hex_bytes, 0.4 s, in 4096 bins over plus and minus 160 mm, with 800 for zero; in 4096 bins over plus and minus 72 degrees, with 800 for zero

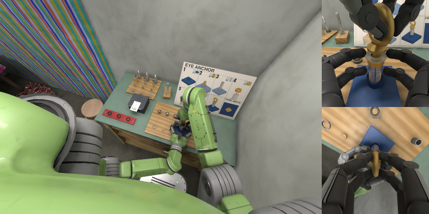R 134 673 302, 0 100 2, 96 0 30, 6, tips 18 -9 147, 18 12 147, -18 11 146, -18 -11 146. L 135 742 310, 31 18 93, 95 0 -32, 31, tips 18 24 130, 18 -23 130, -18 -22 130, -18 22 130. Base. Camera 835, 0 86 51, 100 0 0

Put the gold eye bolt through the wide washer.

8057FB81D7F2801A06FFF800800800800800800800800800800800800800800800800800800DFC80080080080080E802800800800800800800800800800
